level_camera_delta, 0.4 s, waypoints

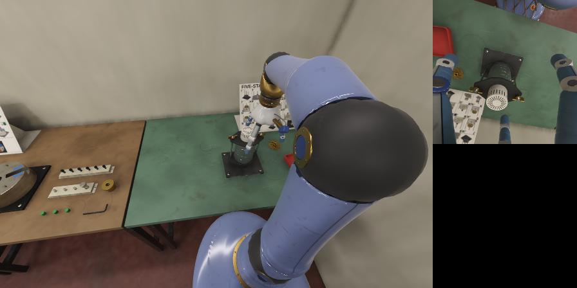R 158 439 420, 0 100 0, -99 0 13, 142, tips 0 -82 147, 71 41 147, -71 41 147. Base. Head -9 49. Camera 1617, 0 75 66, 100 0 0

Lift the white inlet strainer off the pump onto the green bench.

R484513543501528501500t500502500i499499500m501499500
